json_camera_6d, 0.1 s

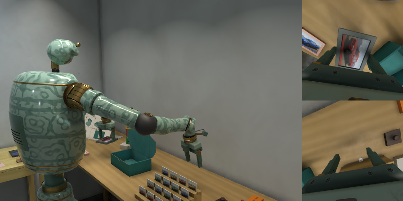R 218 313 1405, 19 94 28, 52 14 -85, 82. L -299 263 1870, -1 98 18, 86 10 -49, 94. Base. Camera 1459, -1 -99 -17
{"right": {"position": [0.218, 0.313, 1.405], "rotation": [0.835, -0.305, 0.458, 0.515, 0.142, -0.845], "gripper": 0.082}, "left": {"position": [-0.299, 0.263, 1.870], "rotation": [0.504, -0.148, 0.851, 0.864, 0.095, -0.495], "gripper": 0.094}, "base": [0.000, 0.000, 0.000]}

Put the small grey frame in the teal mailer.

{"right": {"position": [0.228, 0.318, 1.397], "rotation": [0.835, -0.301, 0.461, 0.517, 0.140, -0.844], "gripper": 0.082}, "left": {"position": [-0.285, 0.265, 1.848], "rotation": [0.679, -0.127, 0.723, 0.734, 0.118, -0.668], "gripper": 0.091}, "base": [0.000, 0.000, 0.000]}
